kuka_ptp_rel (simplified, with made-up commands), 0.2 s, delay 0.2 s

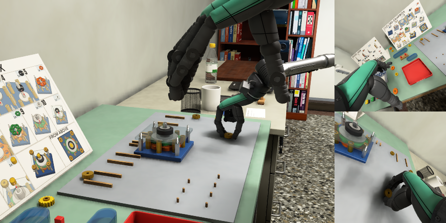R joints 128 98 -122 136 -135 71 -108, 453 -364 23, 0 0 -100, 90 -44 0, 22, tips 15 27 124, 23 64 125, 6 63 125, -10 40 66, -22 39 60. L joints 113 82 -50 126 93 -101 43, 423 292 307, 0 0 -100, -100 0 0, 96, tips 15 12 123, 21 -106 124, 4 -106 125, -13 -107 122, -28 -104 102. Torso joints 130. Base. Camera 401 732 408, 21 -94 -28, -98 -22 1

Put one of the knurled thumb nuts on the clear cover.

R: GRIP(4.6)
R: SET_thumb({thumb_x 0.9, thumb_y 12.0, thumb_z -2.9})
R: SET_index({index_x -1.0, index_y -5.3, index_z -1.9})
R: SET_middle({middle_x -0.2, middle_y -4.4, middle_z -2.7})
R: SET_ring({ring_x 0.0, ring_y 0.0, ring_z -3.1})
R: SET_little({little_x 0.5, little_y -0.2, little_z -2.7})
